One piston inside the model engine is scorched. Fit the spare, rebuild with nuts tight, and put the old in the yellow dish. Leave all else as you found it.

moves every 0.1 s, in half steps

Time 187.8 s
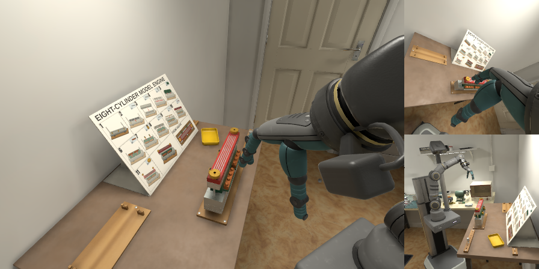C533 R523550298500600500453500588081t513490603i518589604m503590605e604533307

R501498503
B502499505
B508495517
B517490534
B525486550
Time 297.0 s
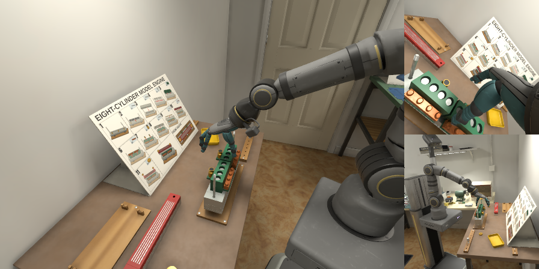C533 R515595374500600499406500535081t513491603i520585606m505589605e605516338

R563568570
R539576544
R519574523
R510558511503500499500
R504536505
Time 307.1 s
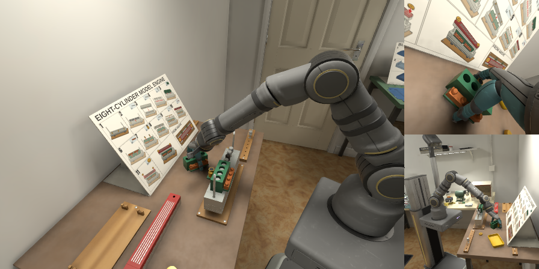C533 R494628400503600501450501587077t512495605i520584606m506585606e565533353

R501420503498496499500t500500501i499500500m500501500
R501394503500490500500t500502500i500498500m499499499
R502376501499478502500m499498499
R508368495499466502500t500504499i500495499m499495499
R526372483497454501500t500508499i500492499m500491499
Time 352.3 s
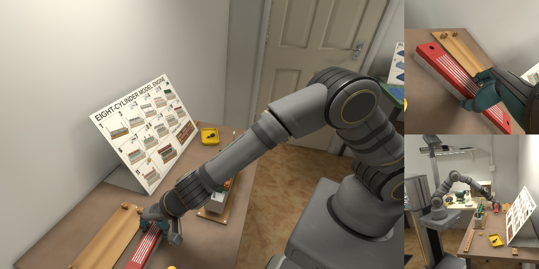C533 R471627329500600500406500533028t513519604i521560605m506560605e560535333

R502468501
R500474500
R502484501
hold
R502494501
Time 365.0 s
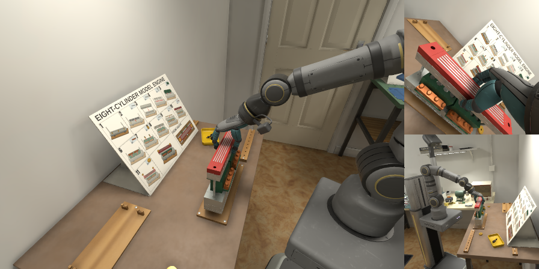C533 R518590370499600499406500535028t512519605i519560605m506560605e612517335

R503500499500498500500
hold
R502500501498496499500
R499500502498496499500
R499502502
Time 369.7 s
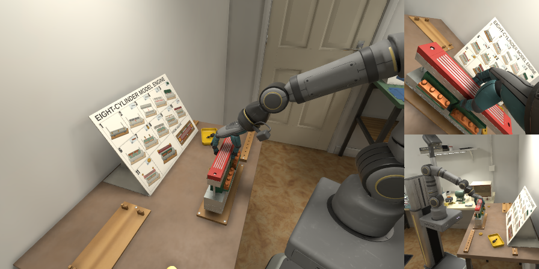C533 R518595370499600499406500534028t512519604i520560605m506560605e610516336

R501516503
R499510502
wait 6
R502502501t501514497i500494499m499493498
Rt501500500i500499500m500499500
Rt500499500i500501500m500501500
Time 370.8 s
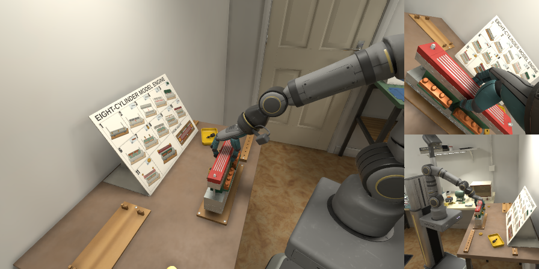C533 R518598370499600499406500534029t513518605i520560606m506560605e609516337

Rt500499500i500501500m500501500
Rt500498500i500502500m500502500
Rt500498500i500503500m500502500
R499500502t500492500i500508500m500508500
Rt500491500i500509500m500509500
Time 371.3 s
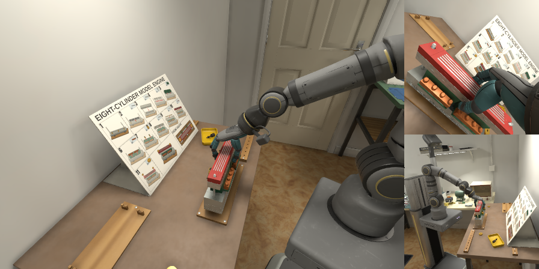C533 R518598370499600499406500534043t513512605i520567606m506567606e609516337

Rt500494500i500505500m500506500
hold
Rm499500500
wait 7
R499496502
R499482502e499482502
R499464502e499464502
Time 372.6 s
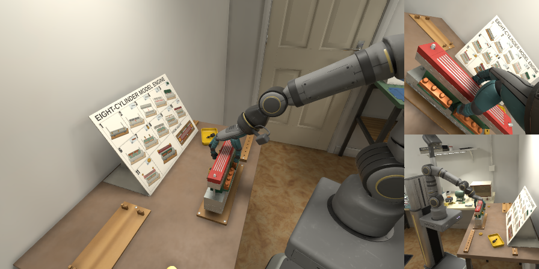C533 R518597370499600499406500534050t513508605i520570606m505571606e609516337

R500448500e500448500
R500444500e500442500
R500452500e499448502
hold
hold
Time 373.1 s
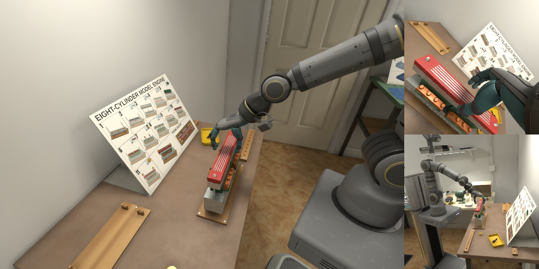C533 R518588369499600499406500534050t513508605i520570606m505571606e609506337

R501494503
hold
hold
hold
hold
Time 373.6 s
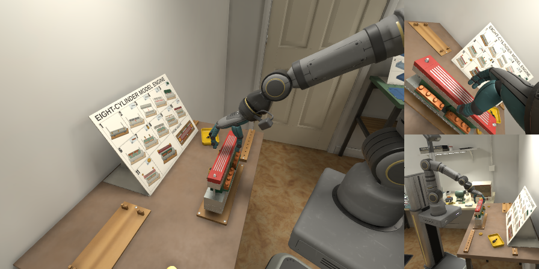C533 R518588370499600499406500534050t513508605i520570606m505571606e609506337

R499488502500472500500
R498478499500444500500t500501500m500499500
R488470481500412500500t500504500m500498500
R476470458501394503500t500501500m500499500
R459476425501386503500t500503500m500498500
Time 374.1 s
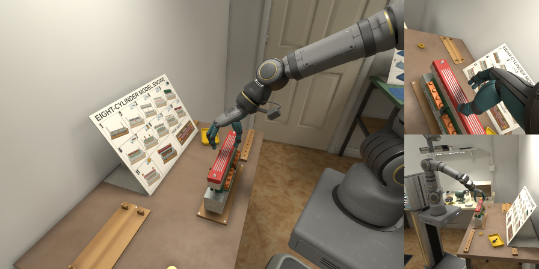C533 R517584366501600499400501491048t513510605i520570606m505569606e607506340

R444486398500386504500t500509499i500496499m500495499
R434492380501390503500t500501500i500498500m500499500
R430498371501392503500i500498500
R429502368499392502500m500501500
R432510367499394502500t500499500i500499500
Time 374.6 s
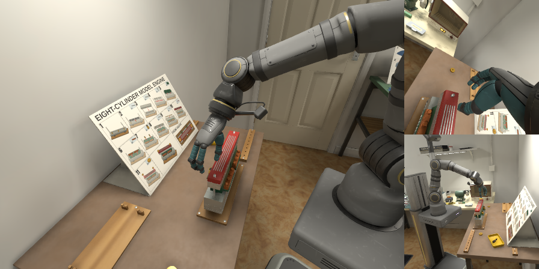C533 R504583343500600500432500427044t513511605i520568606m505567605e591508340

R435528374499398502500
R439550378499402502500
R445576393499412502500i500499500m500499500
R452596404497420501500m501500500
R456610416498430499500t500501500m500499500
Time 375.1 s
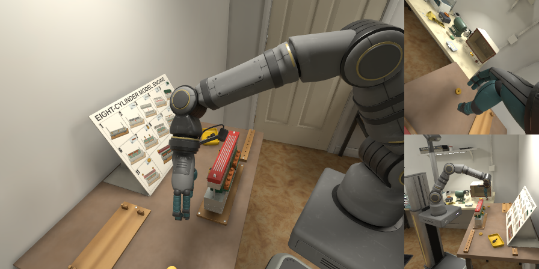C533 R492594322500600500487500401043t513512605i520567606m506567605e567519338

R460618423500434500500
R464620428499440502500t500505500i500498500m500498500
R466616431499442502500t500501500i500499500m500499500
R472600442499452502500
R478578455499462502500
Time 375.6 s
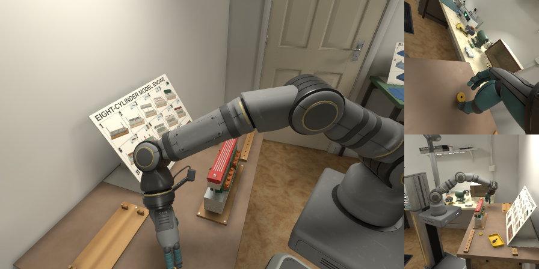C533 R485616308501600500526500403039t513514605i520566606m505566605e549539335

R487550471499476502500
hold
hold
hold
hold
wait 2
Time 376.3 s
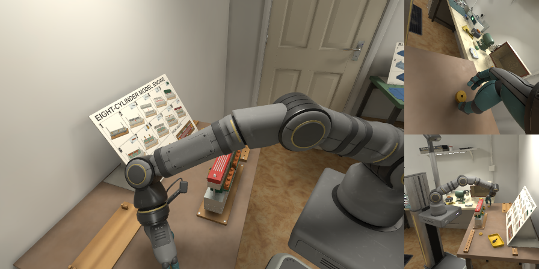C533 R484621305500600500533500406040t513513605i520566606m505566605e545547333

R500512500
R498526499500498500500
R498538499
R500538500
R502530501
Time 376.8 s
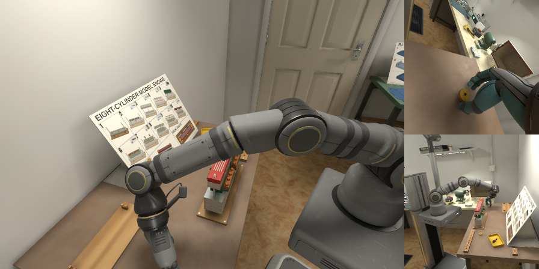C533 R483626305500600500534500406040t513513605i520566606m505566605e544550333

hold
hold
Rt500503500i500497500m500497500
Rt500508500i500491500m500492500
Rt500506500i500493500m500494500
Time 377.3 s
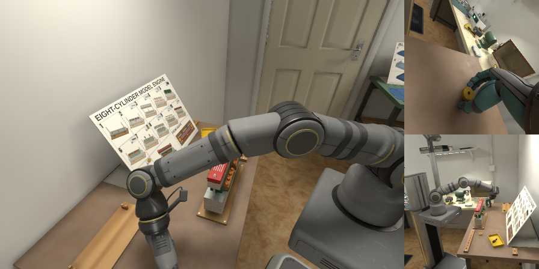C533 R483628305500600500534500406037t513515605i520564606m505564605e544551333

Rt500506499i500497499m500498499
Rt501511497i499495498m500495498
Rt501516496i499492498m500492498
R501494503
R503478506
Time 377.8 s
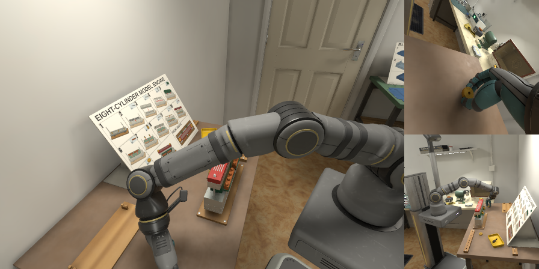C533 R483628305500600500534500406022t513523604i520557605m505557605e544551333

R508454514500496500500t501514496i499492498
R523428537500488500500e520448505
R535408558500480500500
R549396575500476500500
R552388584500472500500
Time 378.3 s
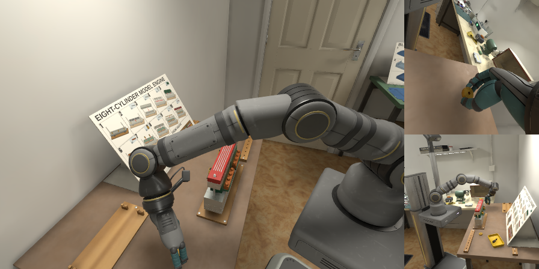C533 R488615312500600500541500409021t513523604i520557605m505557605e548542335

R556386586501470498500
R557386589501470498500
R559390593501470498500
R562396599501470498500
R566408604501470498500
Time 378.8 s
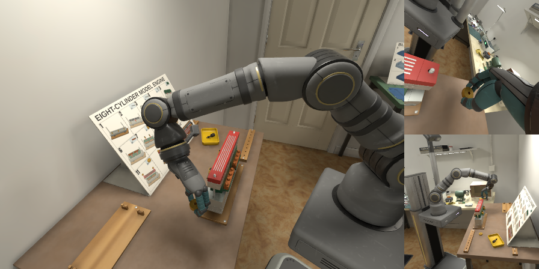C533 R498594328499600500558500419021t513523604i520557605m505557605e556528340

R568424605501470498500
R556454586499476497500
R541482564499482497500e518484508
R523500537
R512504519
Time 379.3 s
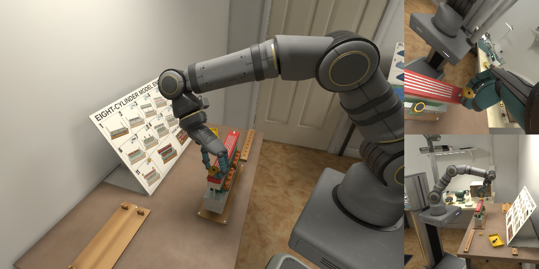C533 R508586343500600500569500428021t513523604i520557605m505557605e562523344

hold
hold
Rt501513496m500493497
hold
hold
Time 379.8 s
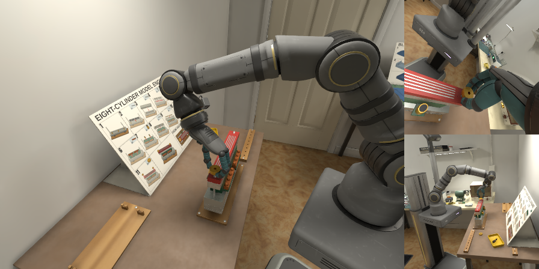C533 R509586344500600500570500429021t513523604i520557605m506557604e562523344

R501502503500476500500
R501504503500456500500
R501504503500456500500
R501504503
R501504503
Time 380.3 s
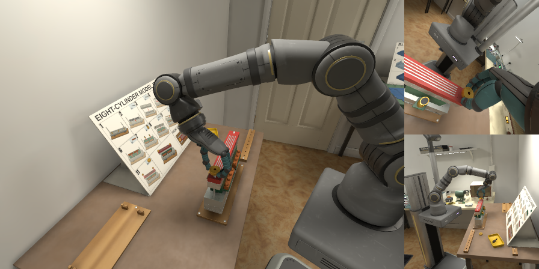C533 R509587344500600500582500442021t513523604i520557605m506557604e560524343

hold
R502504501500498500500
R502504501
R502504501
R501504503
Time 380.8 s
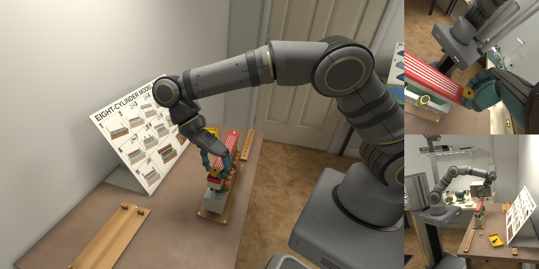C533 R509588344500600500584500445021t513523604i520557605m506557604e560525343

hold
hold
hold
hold
hold
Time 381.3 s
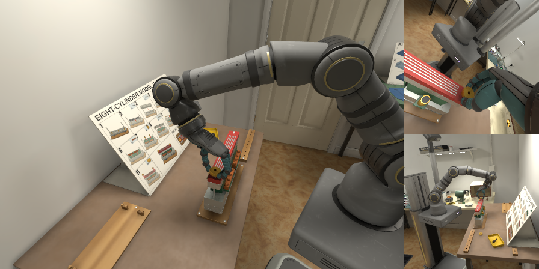C533 R509588344500600500584500445021t513523604i520557605m506556604e560525343

R502498501
R502492501
R500492500
R500492500
hold
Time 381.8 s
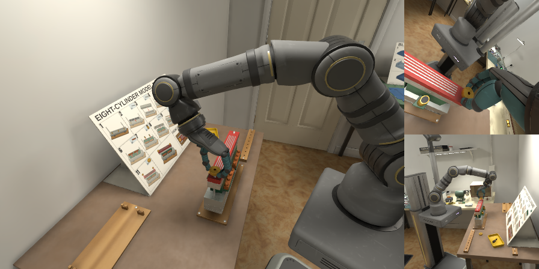C533 R509587344500600500584500445021t513523604i520557605m506556604e560525343

R500498500
R500502500
R502504501
R502504501
R502504501
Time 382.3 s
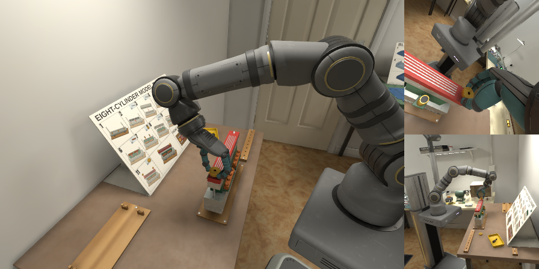C533 R509588344501600500584500445021t513523604i520557605m506556604e560525343

R501504503
hold
R501502503
hold
hold
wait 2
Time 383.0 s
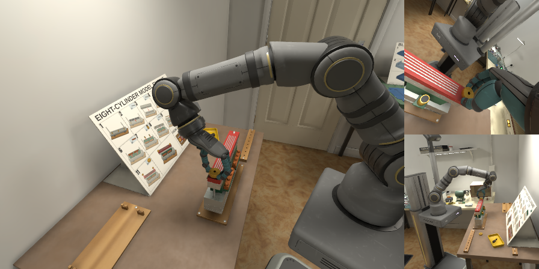C533 R509588344501600500584500445021t513523604i520557605m506557604e560525343

R501498503499548502500
R501498503501596503500
R501498503499638502500
R499498502500656500500e577444504
R498498503498664499500
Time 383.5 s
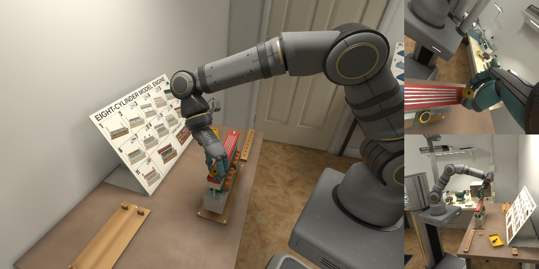C533 R509588344499600501541501409021t513523604i520557605m506557604e567519345

R498498503498666499500
R498498503497666501500
R500498504497666501500
R500498504499666502500
R501498505500662500500m499496499
